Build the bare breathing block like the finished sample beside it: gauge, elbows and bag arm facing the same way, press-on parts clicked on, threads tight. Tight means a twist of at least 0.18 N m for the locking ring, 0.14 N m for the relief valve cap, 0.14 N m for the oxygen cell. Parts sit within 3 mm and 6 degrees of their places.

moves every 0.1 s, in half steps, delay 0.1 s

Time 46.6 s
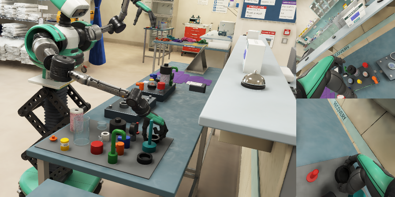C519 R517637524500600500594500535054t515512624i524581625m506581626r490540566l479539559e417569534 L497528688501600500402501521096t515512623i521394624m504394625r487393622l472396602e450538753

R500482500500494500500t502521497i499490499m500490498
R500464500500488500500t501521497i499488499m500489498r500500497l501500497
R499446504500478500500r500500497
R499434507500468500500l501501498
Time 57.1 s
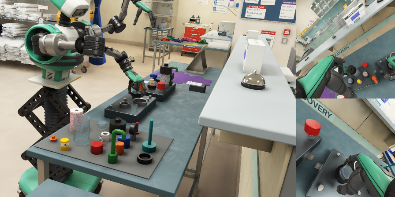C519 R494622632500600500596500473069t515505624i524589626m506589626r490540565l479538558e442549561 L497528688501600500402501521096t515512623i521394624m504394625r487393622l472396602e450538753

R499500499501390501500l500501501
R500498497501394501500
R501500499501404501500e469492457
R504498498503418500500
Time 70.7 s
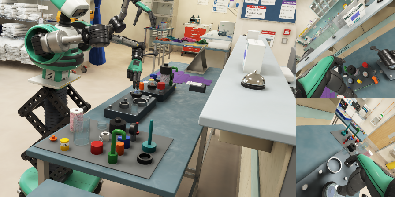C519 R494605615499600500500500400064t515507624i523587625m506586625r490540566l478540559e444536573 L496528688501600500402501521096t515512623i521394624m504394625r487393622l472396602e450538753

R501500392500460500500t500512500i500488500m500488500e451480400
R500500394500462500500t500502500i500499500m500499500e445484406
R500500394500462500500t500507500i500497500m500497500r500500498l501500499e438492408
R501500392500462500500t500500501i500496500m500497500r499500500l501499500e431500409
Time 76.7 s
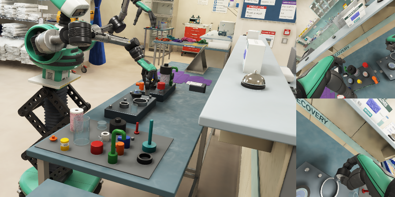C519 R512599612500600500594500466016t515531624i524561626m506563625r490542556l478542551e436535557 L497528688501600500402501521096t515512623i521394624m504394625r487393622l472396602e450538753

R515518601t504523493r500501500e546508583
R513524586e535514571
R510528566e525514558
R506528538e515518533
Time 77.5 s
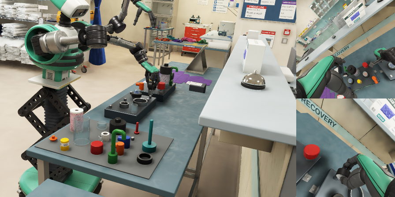C519 R515608635500600500594500466016t515530625i524561625m506562625r490543556l478542551e445540574 L497528688501600500402501521096t515512623i521394624m504394625r487393622l472396602e450538753

hold
hold
hold
hold
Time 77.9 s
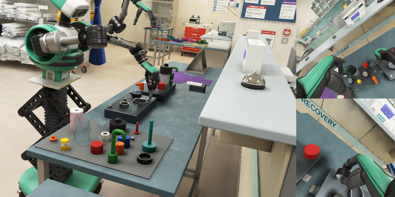C519 R515608635500600500594500466016t515530625i524561625m506562625r490543556l478542551e445539574 L497528688501600500402501521096t515512623i521394624m504394625r487393622l472396602e450538753

R500500500503502500500
R501502499504504501500
R501502499504504501500
R500502500504502501500
R500506500
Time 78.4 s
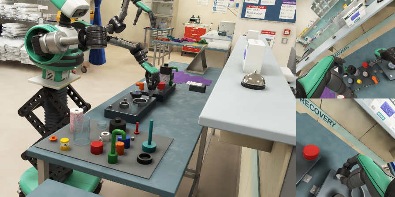C519 R516609635500600503593501464016t515530625i524561625m506562625r490543556l478542551e445540574 L497528688501600500402501521096t515512623i521394624m504394625r487393622l472396602e450538753

R500512500t504524491m500490496
R500516500
R500518500
R499516499
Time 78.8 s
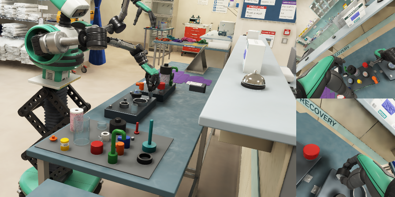C519 R516611636499600504593502464016t516531625i524562626m507562625r490543556l478542551e446542574 L497528688501600500402501521096t515512623i521394624m504394625r487393622l472396602e450538753

R499514499
R500508500
hold
hold
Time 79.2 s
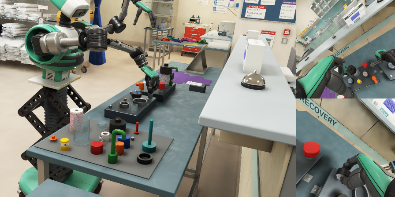C519 R516614635500600504593502464016t516531624i524562626m507562625r490543556l478542551e446543574 L496528688501600500402501521096t515512623i521394624m504394625r487393622l472396602e450538753

hold
R499508499499500499500t504530488i497483494m499487494
R499512499t504532486m499486493
R499518499499500499500i496482493
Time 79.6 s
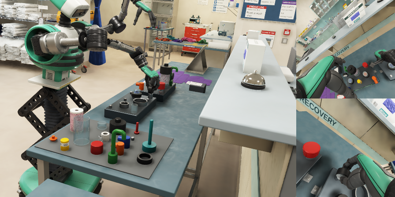C519 R516614635501600503593501464016t516531624i525561626m507562625r490543556l478542551e446543574 L496528688501600500402501521096t515512623i521394624m504394625r487393622l472396602e450538753

R499524499
R499528499
R499532499
R499534499
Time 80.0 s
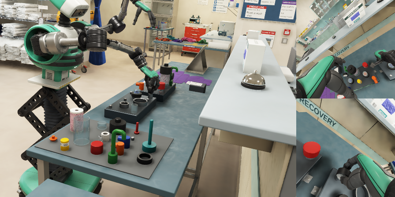C519 R516614636502600503593499464016t515531624i523561625m507562624r490543556l478542551e446543574 L496528688501600500402501521096t515512623i521394624m504394625r487393622l472396602e450538753

R499536499
hold
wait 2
R499522499
R499512499
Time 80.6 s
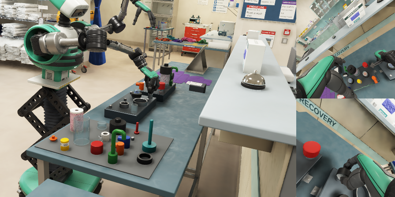C519 R516615636502600503593499464016t515530624i522561625m507561623r490543556l478542551e446544574 L496528688501600500402501521096t515512623i521394624m504394625r487393622l472396602e450538753

R499504499
R499498499
R499496499
R499496499
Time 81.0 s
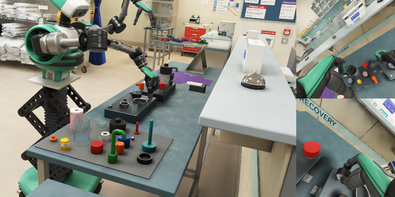C519 R516614636501600503593500464016t515530624i522561625m507562624r490543556l478542551e446544574 L497528688501600500402501521096t515512623i521394624m504394625r487393622l472396602e450538752

hold
hold
R499496499
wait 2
Rt501517495i500491498m499493498
R499496499500498500500t499500500i500499500m500499500
Rt500499500i500501500m500501500
Rt500499500i499502500m500502500
Rt500499499i499502499m500502499
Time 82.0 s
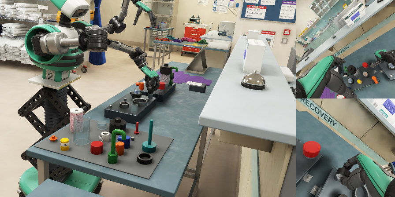C519 R516614635501600503594500465020t516528625i523563626m507563625r490543556l478542551e446543573 L497528688501600500402501521096t515512623i521394624m504394625r487393622l472396602e450538752

R500500500500498500500t500498499i499502499m500502499
R500500500t500494499i500507499m500507500r500499504l501498503e500496503
R500500500500498500500t500495500i501506500l500499503e499492501
R500498500500498500500m499504501r500498507l501498506
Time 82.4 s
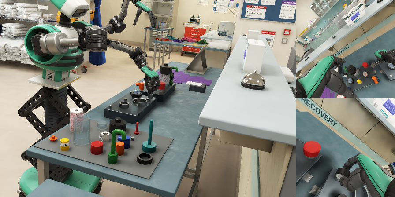C519 R516614635501600503594500465028t516525624i522567625m507568624r490542558l478541552e446542573 L497528688501600500402501521096t515512623i521394624m504394625r487393622l472396602e450537753

R497498500t500499501m499501501l500499503
R499474499r500500504
R500456497500498500500i501501500r500500502l500500502
R498448490500494500500t500501500r500500502
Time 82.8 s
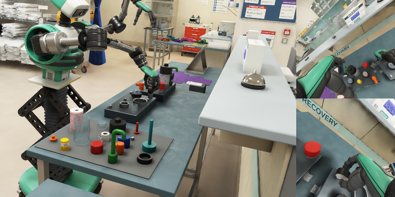C519 R515611635501600503594500466033t515522625i523570625m506570625r490541563l478540556e445540573 L497528688501600500402501521096t515512623i521394624m504394625r487393622l472396602e450538753

R491454481500488500500t500498500i501503500m500503500
R481464458500476500500t500494500i500507500m500507500r500500502l501500502
R475476439500468500500e457486417
R470484426500464500500e448494409
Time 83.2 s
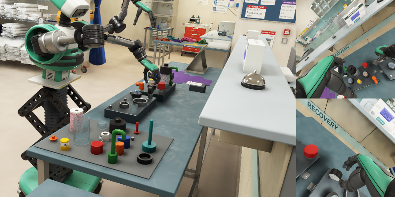C519 R513602629500600503598500478040t515519625i524575625m506575625r490541566l478540558e439537561 L497528688501600500402501521096t515512623i521394624m504394625r487393622l472396602e450538753

R469488422500462500500t500498500r500499500l500499501e438496408
R467492423501460501500
R467494423501460501500
R469496422500462500500
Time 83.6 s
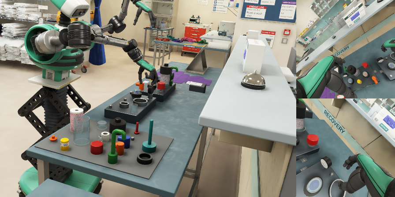C519 R506600613500600503600500506046t515516625i524578625m506577625r490540566l478539560e426538543 L496528688501600500402501521096t515512623i521394624m504394625r487393622l472396602e450538753

R469498422500462500500
R469498422500460500500
R469498422500460500500e429518453
R469498422500460500500
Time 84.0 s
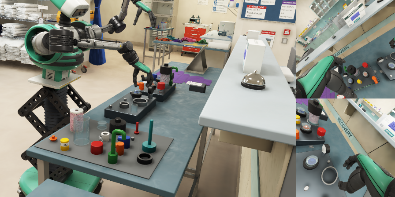C519 R500600597500600503594499533046t515516625i524578625m506577625r490540566l478539560e411543531 L497528688501600500402501521096t515512623i521394624m504394625r487393622l472396602e450538753

R469498422500460500500
R469498422500460500500
R469500422500460500500
R469500422499460499500
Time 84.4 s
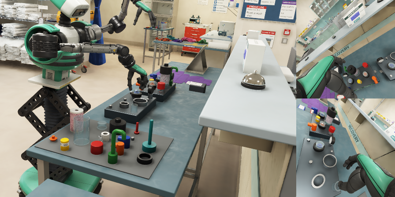C519 R493599581499600503581499558046t515516625i524578625m506577625r490540566l478539560e399548525 L496528688501600500402501521096t515512623i521394624m504394625r487393622l472396602e450538753

R467502421499460499500
R467502423499460501500
R467504423499460501500e479506494
R469504422499460499500e484502496
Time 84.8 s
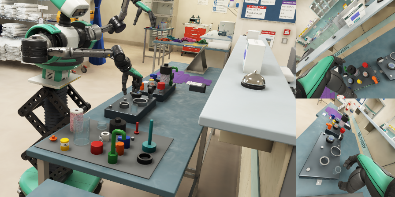C519 R486600564498600502562499578046t515516625i524578625m506577625r490540566l478539560e393551523 L496528688501600500402501521096t515512623i521394624m504394625r487393622l472396602e450538753

R469506422499460499500
R469510422500462500500
R470514423500462500500
R470516423499460499500
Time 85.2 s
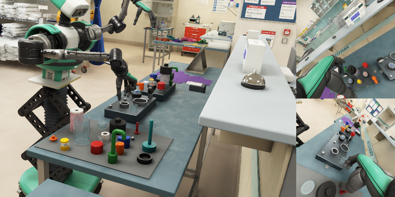C519 R479602548499600502538499592046t515516625i524578625m506577625r490540566l478539560e391553522 L496528688501600500402501521096t515512623i521394624m504394625r487393622l472396602e450538753

R470520426497460500500
R470524426497460500500
R472528428497460500500
R472536430497460500500e526500507
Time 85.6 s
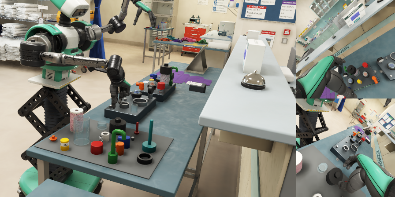C519 R472606532499600501511499599046t515516625i524578625m506577625r490540566l478539560e394555523 L497528688501600500402501521096t515512623i521394624m504394625r487393622l472396602e450538753

R474546437499462501500
R479554446499462499500
R483562457499462499500
R489558471497468500500
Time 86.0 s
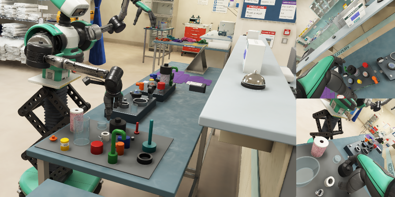C519 R467616520500600501483499599046t515516625i524578625m506577625r490540566l478539560e401557525 L496528688501600500402501521096t515512623i521394624m504394625r487393622l472396602e449537753

R494552483497474500500
R497538494499482499500
R499526499500490500500
R500512500500496500500
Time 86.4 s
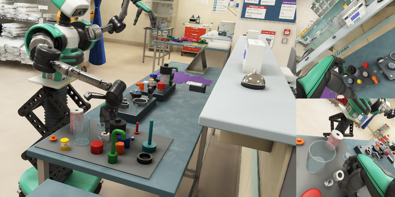C519 R466626517500600500467500594046t515516625i524578625m506577625r490540566l478539560e405560527 L497528688501600500402501521096t515512623i521394624m504394625r487393622l472396602e449537753

hold
hold
hold
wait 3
R500514500
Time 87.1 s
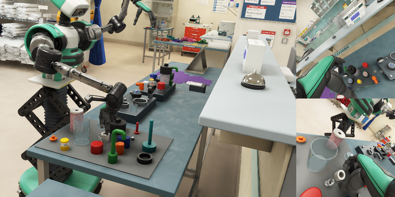C519 R466627517499600500466500594046t515516625i524578625m506577625r490540566l478539560e405560527 L497528688501600500402501521096t515512623i521394624m504394625r487393622l472396602e449537753

R499528501t500504500i500498500m500497500
R499530501t500506500i500495500m500495500
R500520500
R500510500t500505500i500495500m500495500
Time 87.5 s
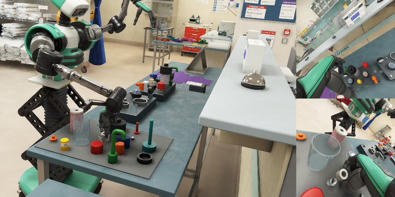C519 R466632517499600500466499594037t515521625i524574625m506573625r490540566l478539560e406562527 L497528688501600500402501521096t515512623i521394624m504394625r487393622l472396602e449537753

Rt500504500i500496500m500495500
Rt500504500i500496500m500495500
R500500500t500505500i500496500m500495500
Rt499500500i500496500m500501500
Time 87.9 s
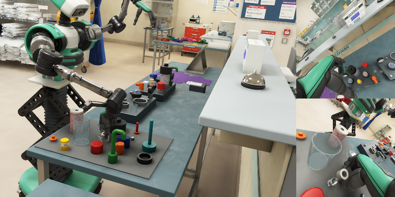C519 R466632517500600500466500594030t516524625i524569625m506569626r490540566l478539560e406562527 L496528688501600500402501521096t515512623i521394624m504394625r487393622l472396602e449537753

Ri500496500
R500496500t500505499i500499500m500497499
R500482500500502500500t501511498i499498500m500494499r500501498l501501498
R500464503500506500500t501510498i499499499m500495499r500500497
